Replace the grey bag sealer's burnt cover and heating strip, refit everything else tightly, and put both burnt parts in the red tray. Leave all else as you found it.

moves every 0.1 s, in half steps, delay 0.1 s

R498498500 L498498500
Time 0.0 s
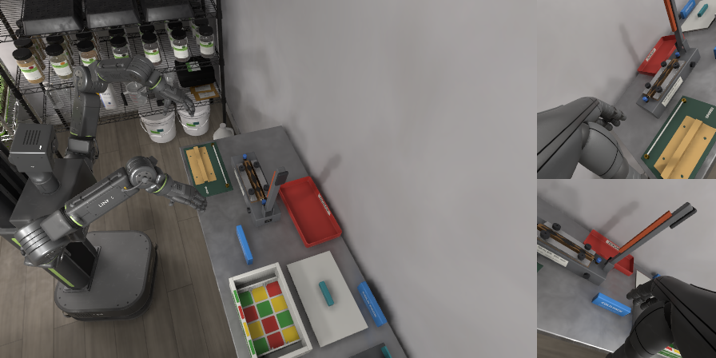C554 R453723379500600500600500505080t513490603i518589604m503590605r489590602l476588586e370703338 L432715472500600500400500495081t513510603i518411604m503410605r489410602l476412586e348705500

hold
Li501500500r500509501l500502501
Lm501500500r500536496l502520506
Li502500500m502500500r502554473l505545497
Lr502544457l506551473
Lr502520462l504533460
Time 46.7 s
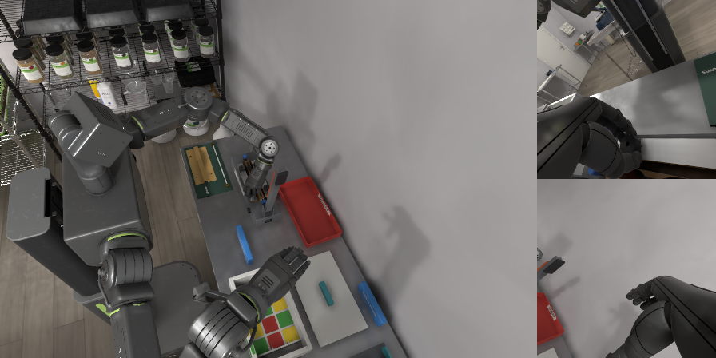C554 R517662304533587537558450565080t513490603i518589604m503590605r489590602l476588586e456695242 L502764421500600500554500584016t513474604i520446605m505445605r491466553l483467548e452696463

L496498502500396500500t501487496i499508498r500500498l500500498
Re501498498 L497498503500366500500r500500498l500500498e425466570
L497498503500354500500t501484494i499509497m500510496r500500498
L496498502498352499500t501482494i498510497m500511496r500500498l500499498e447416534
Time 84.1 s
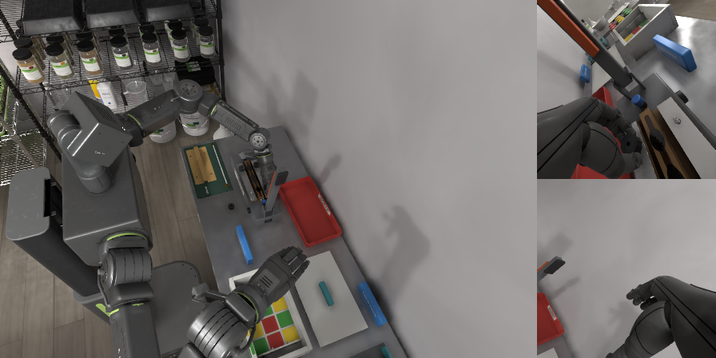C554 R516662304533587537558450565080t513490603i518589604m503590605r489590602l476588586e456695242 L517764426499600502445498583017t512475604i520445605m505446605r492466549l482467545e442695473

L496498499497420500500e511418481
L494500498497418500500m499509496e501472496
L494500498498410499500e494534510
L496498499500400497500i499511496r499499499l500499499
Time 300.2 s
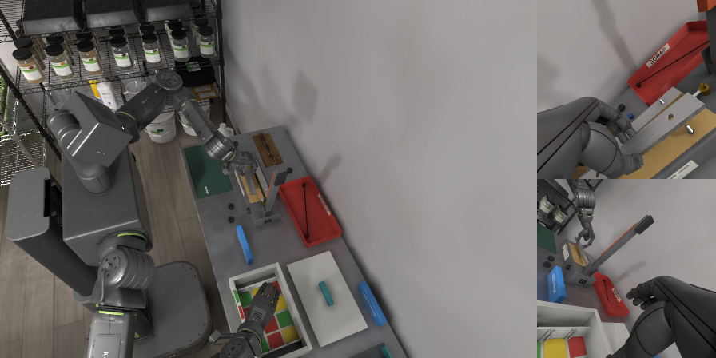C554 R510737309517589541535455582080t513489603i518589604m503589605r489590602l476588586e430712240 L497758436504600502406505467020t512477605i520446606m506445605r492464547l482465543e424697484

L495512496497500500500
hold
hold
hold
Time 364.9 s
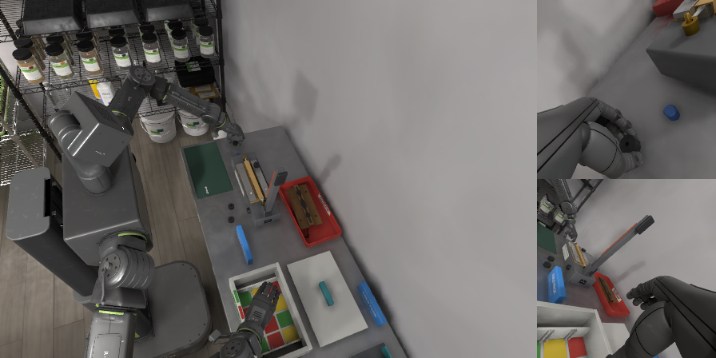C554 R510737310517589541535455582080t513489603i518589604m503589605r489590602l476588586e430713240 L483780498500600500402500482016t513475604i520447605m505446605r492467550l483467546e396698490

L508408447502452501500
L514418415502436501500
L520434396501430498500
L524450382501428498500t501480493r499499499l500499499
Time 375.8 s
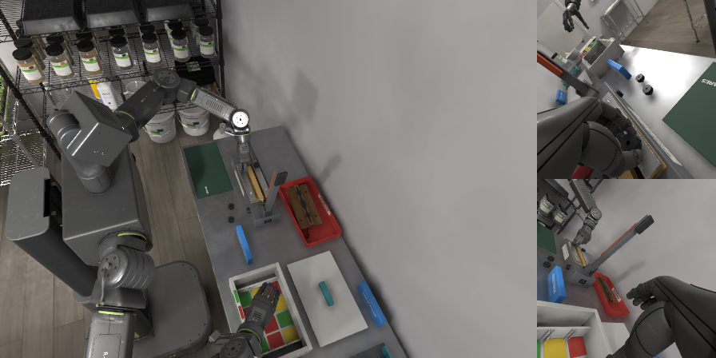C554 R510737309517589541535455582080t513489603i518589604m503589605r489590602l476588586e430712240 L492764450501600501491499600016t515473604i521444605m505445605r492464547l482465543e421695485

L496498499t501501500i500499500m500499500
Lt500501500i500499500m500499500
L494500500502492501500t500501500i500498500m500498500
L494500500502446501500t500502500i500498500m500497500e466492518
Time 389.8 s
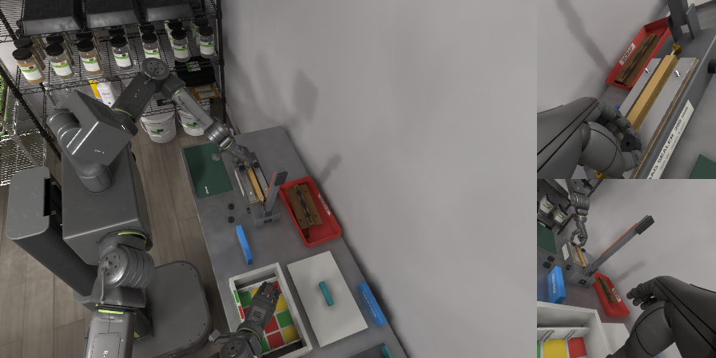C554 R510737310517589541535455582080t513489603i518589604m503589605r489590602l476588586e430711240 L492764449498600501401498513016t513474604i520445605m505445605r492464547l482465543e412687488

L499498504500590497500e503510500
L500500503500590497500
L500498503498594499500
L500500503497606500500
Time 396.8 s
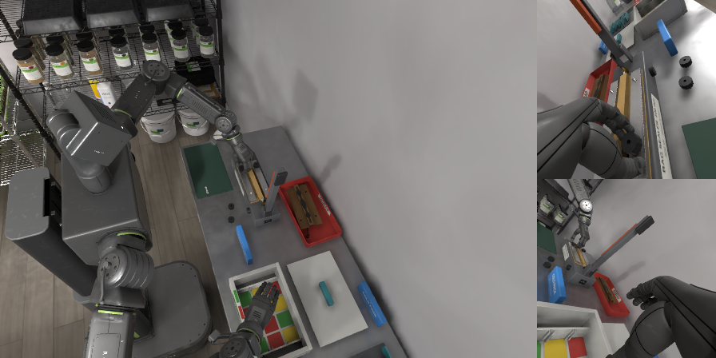C554 R510737310517589541535455582080t513489603i518589604m503589605r489590602l476588586e430712240 L492764450499600501422498563030t513482604i520439605m505439605r492466552l482467547e412689488

L497498497498406499500l500500501
L500498500501394498500r500500502
L503498503500376497500r500500501
L504498501501360496500l500499501
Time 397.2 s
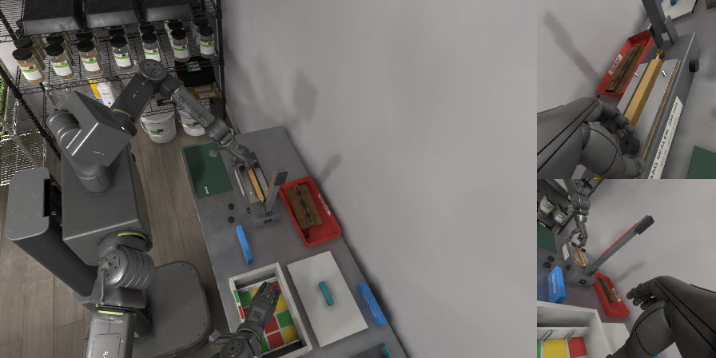C554 R510737310517589541535455582080t513489603i518589604m503589605r489590602l476588586e430712240 L491764449498600500401498514031t513482605i520439605m505440605r492466554l482468549e410690488

L504498501501352496500t500499500r500500501e596516471
Re500500500 L503498500503380497500t500494500i500506500e597492466
L500496500503428497500i500509500
L499498502503470500500t500495500i500504500e533484486
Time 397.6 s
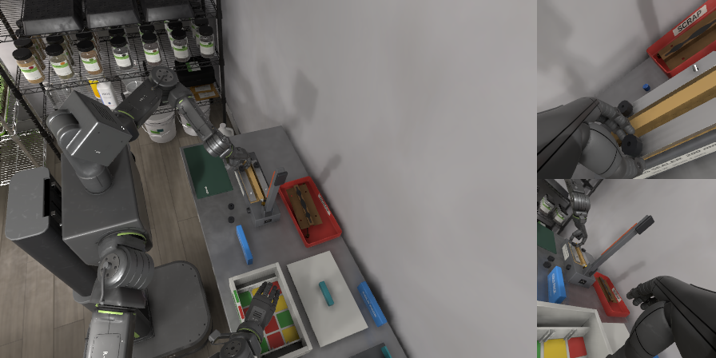C554 R510737310517589541535455582080t513489603i518589604m503589605r489590602l476588586e430712240 L492764449500600499420499439028t513481605i520442605m505439605r492466555l482467550e421694485

Lt500495500i500505500
Lt500499500i500501500m500501500
Lt500492498i499505499m500504499r500500499
Lt501487496i499508497m500507498r500500497l500500498
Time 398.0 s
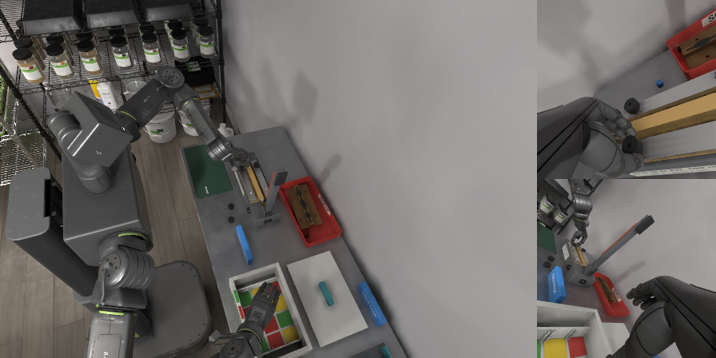C554 R510737309517589541535455582080t513489603i518589604m503589605r489590602l476588586e430712240 L492764449500600500429500429022t513477605i520445606m505439605r492466555l482467550e425692483

Lt501485495i498510497m500507498l501500498
Lt501484494i498510497m500506498
Lt501483493i498511496r500500498l501499498
Lt502481493i498512496m499506498r500500498l500500498
L496498502500502500500t502479491i498513495m499507497r500500498l500500498
L496498502500538500500t504468484i497518492m499512494r500500498l500500498
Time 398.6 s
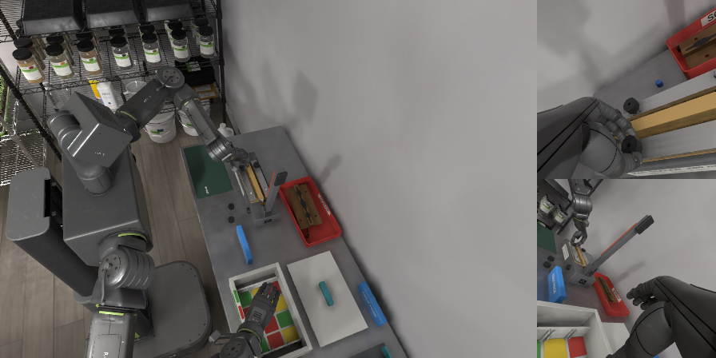C554 R510737309517589542535455582080t513489603i518589604m503589605r489590602l476588586e430712240 L492764449500600500429500430017t513475604i520446605m505444604r492466552l482466546e426692483

L496498502500586500500t504466482i497519491m500513494r500500498e434490525
L495498503499626502500t504465482i497521491m500514494r500500498l500499498
L493498505499644502500r500499498
L495500503498634499500i494519492
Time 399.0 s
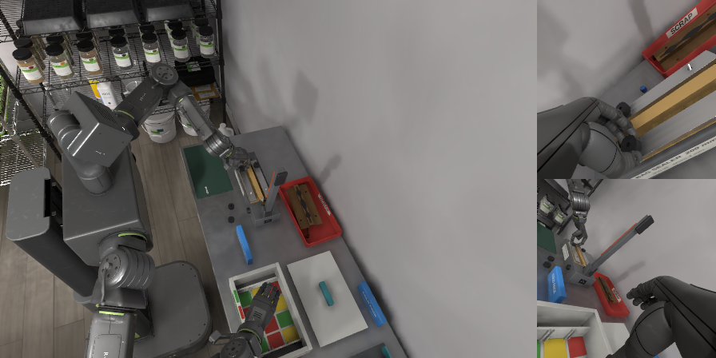C554 R510737309517589542535455582080t513489603i518589604m503589605r489590602l476588586e430712240 L492764449499600500408499460014t513473604i523448604m505445603r492466549l482466544e418690486

L497498503498616496500t505468483i491514494m500516493l500499499
L499498504498600496500t507471486m500515494r499499499e496480499
L502498507500594497500t508473487e496510502
L503498505500594497500m500515494e499550504
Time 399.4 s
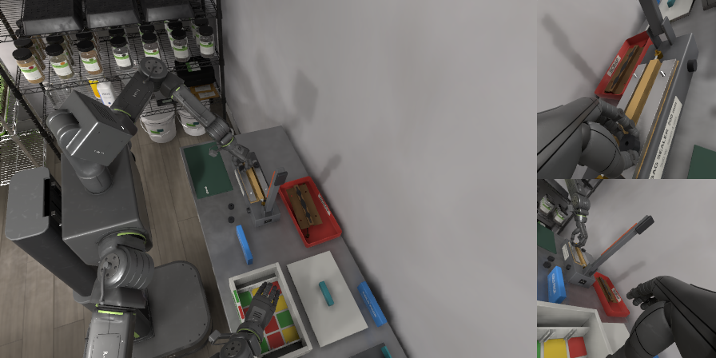C554 R510737309517589542535455582080t513489603i518589604m503589605r489590602l476588586e430712240 L491764449498600500405498530013t510472603i523449604m505443604r492465548l482465543e411686488

L503498505498598499500t507474488m500514495r500499499
L502498504498608499500t506475488m500512495
L503498503498626499500t505476489
L502498501497614497500t504477490m501511495
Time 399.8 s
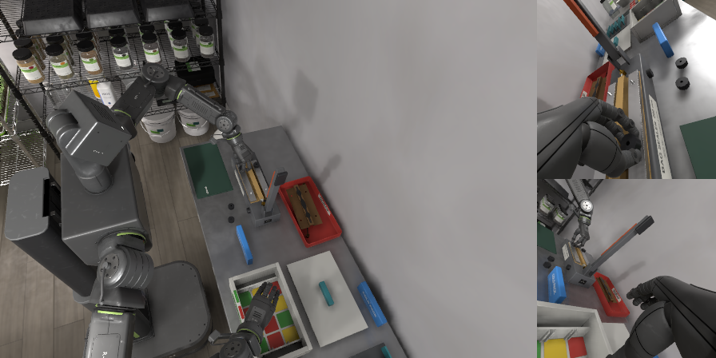C554 R510737309517589542535455582080t513489603i518589604m503589605r489590602l476588586e430711240 L491764450499600501435498576013t514472604i524448605m504444604r491464547l482465543e412694488

L503498500496576499500
Lt503476489
L500496500498510499500
hold
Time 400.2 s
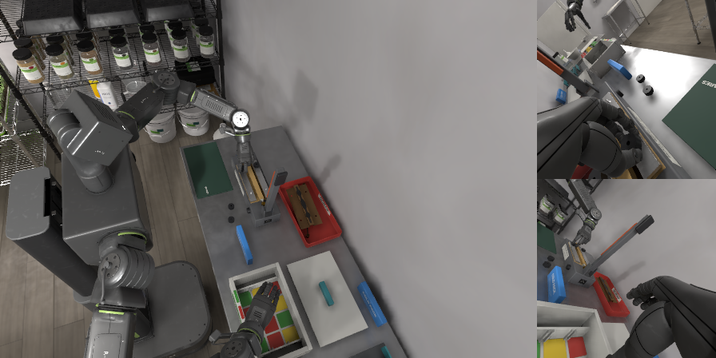C554 R510737310517589541535455582080t513489603i518589604m503589605r489590602l476588586e430711240 L492764450499600500480500598014t515472604i524448605m504445604r491464547l482465543e421698485

Lt502479491m501510496
Lt502484494i494515494m501508497
L500498500500508500500t502480492i493517493m501510496
L500498500500536500500t503476490i494518492m501511495e529498488
L502498501501564498500t504473487i495520491m500513494
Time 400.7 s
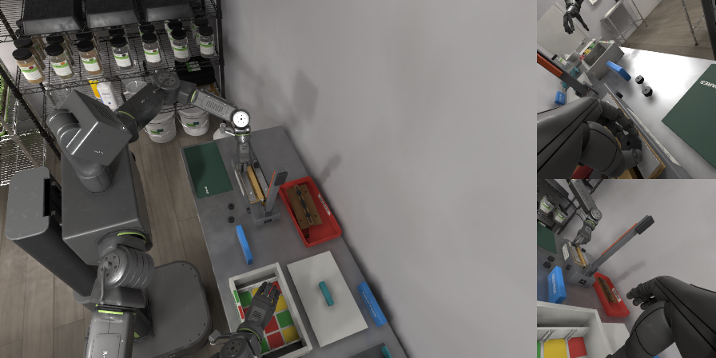C554 R510737310517589541535455582080t513489603i518589604m503589605r489590602l476588586e430711240 L492764450500600500482500598015t514473604i522447605m505444604r491464547l482465543e421698485

L504498501501584498500t503471486e570500467
L502498501500582500500t501480492i495514495m500509497e569492464
L498498499500558500500t499495499i497503499m500502500e549482473
L497498500t499501500i499499500m500499500
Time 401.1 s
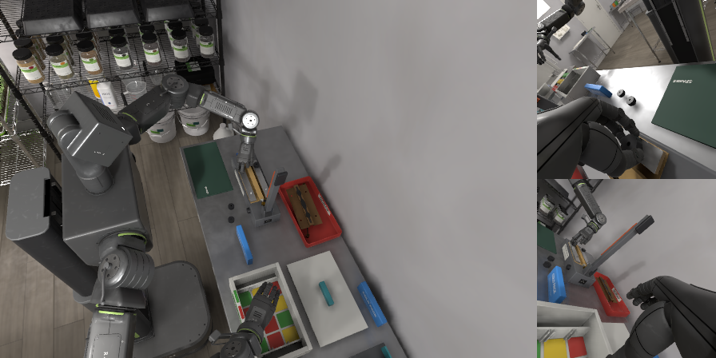C554 R510737310517589541535455582080t513489603i518589604m503589605r489590602l476588586e430712240 L492764449500600500522500598014t516473604i524448605m505444604r491464547l482465543e430698481

Lt499502500i499499500m500498500e511484493
L497498500500500500500t499502500i499498500m500497500
Lt499502500i499498500m500497500
Lt498507500i499494500m500494500r500500501l500500501
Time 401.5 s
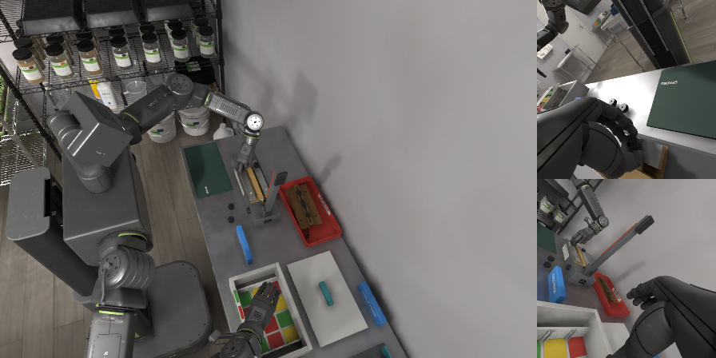C554 R510737310517589541535455582080t513489603i518589604m503589605r489590602l476588586e430712240 L492764449500600500534500594020t516476604i522445605m505442605r491464547l482465543e434696479

Lt498506500i499494500m500496500r500502505l501503503
Lt498505500i499496500m500499501r500501504l500501503
Lt498502500r500502504l500501505
Li499500500r500501504l500500504
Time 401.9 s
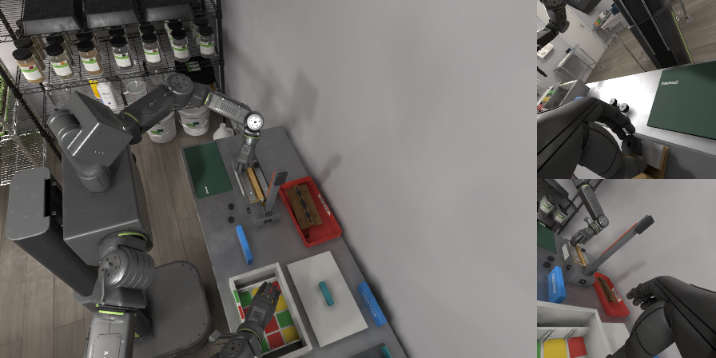C554 R510737309517589541535455582080t513489603i518589604m503589605r489590602l476588586e430712240 L492764449500600500533500594031t514482604i521439605m505438605r492466550l482467545e434695479

Lr500501504
Lr500499503l501501502
Lr500500501
Lr500500501
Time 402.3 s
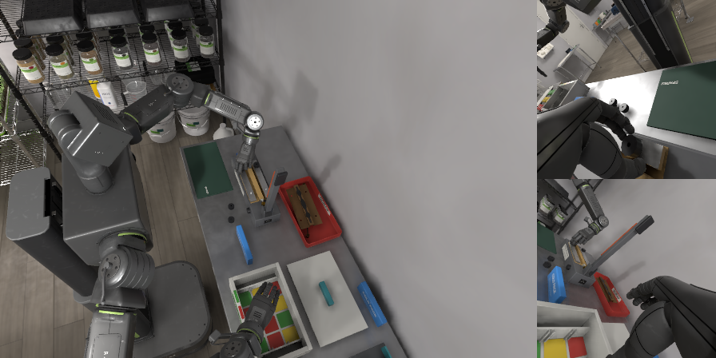C554 R510737309517589541535455582080t513489603i518589604m503589605r489590602l476588586e430712240 L492764449500600500533500594031t513483604i520439605m505439606r492467555l482468550e434695479

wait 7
L496468499500488500500
L495444490500470500500e470468517
L487444463500434500500e440460530
L477472431500402500500e422464536
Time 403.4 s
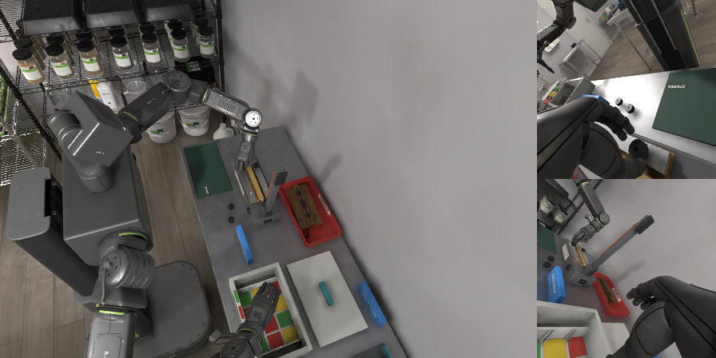C554 R510737310517589542535455582080t513489603i518589604m503589605r489590602l476588586e430712240 L492758449500600500524500597031t513483604i520439605m505439606r492467556l482468550e432694480

L471506407500380500500e423468532
L470524399498376499500
L474528410497392497500
L478522424495414496500
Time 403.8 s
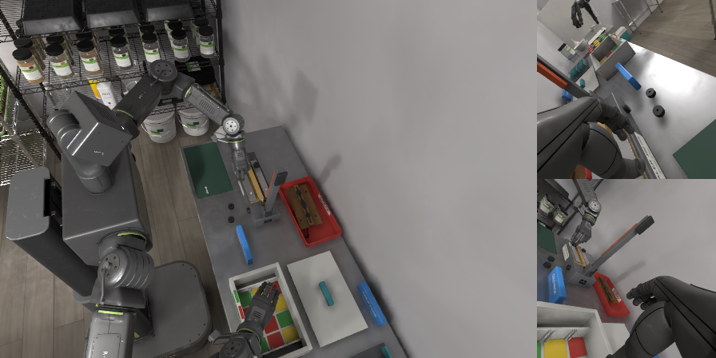C554 R510737310517589542535455582080t513489603i518589604m503589605r489590602l476588586e430712240 L488759435499600503459497591031t513483604i520439605m505439606r492467556l482468550e420687485

L479518438497432497500e520456486
L480516443496440499500e511498496
L478526439497432500500e499576510
L479540435498412499500
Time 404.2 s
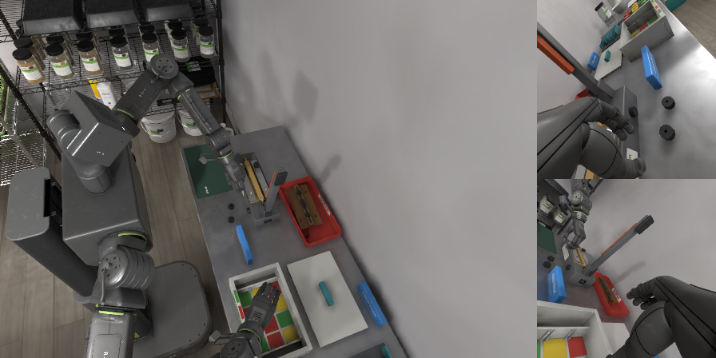C554 R510737309517589542535455582080t513489603i518589604m503589605r489590602l476588586e430712240 L485763424499600501426498568031t513483604i520439605m505439606r492467556l482468550e422680484

L485548443498404496500
L494550461498420493500
L498544477498448493500
L498530490
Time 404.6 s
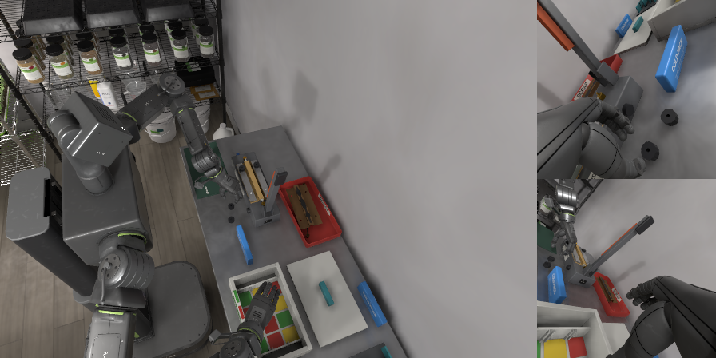C554 R510737310517589541535455582080t513489603i518589604m503589605r489590602l476588586e430712240 L482771415499600500403499526031t513483604i520439605m505439606r492467556l482468550e424699483

hold
hold
hold
L499500502500500500500
hold
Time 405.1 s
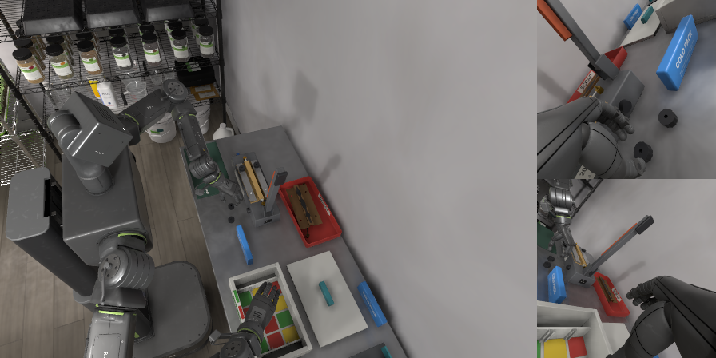C554 R510737309517589541535455582080t513489603i518589604m503589605r489590602l476588586e430712240 L482774414500600500402500519031t513483604i520439605m505439606r492467556l482468550e426704482

hold
hold
L499518502
L500536503
L500546503
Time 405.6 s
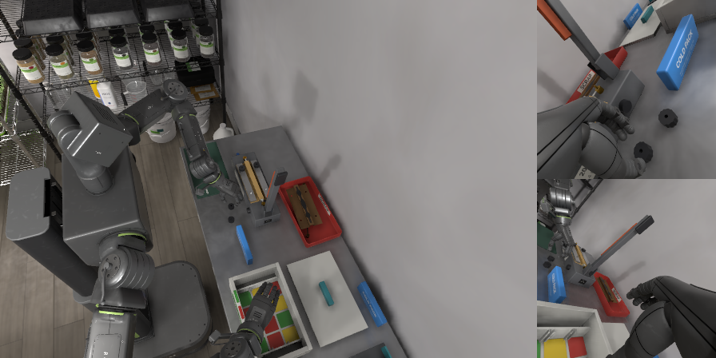C554 R510737309517589542535455582080t513489603i518589604m503589605r489590602l476588586e430712240 L482774414500600500402500519031t513483604i520439605m505439606r492467556l482468550e426705482

L500542503t500498500i500503500m500503500
L499526502500498500500t500492500i500509500m500509500
L497512500t500498500i500502500m500501500
Lt500491498i499504499m500504498r500500499l500499499
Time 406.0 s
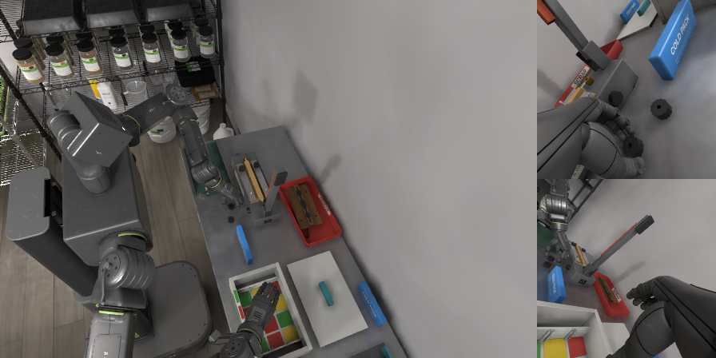C554 R510737309517589541535455582080t513489603i518589604m503589605r489590602l476588586e430712240 L483782414500600500402500519025t513480604i520442605m505442606r492467556l482468550e427709481

Lt500501500i500504500m500505500r500499500l500499500
Lt500495499i500504499m500504499
Lt501487497i499507498m500507498r500500498l500500498
Lt502477493i499509497m500509496
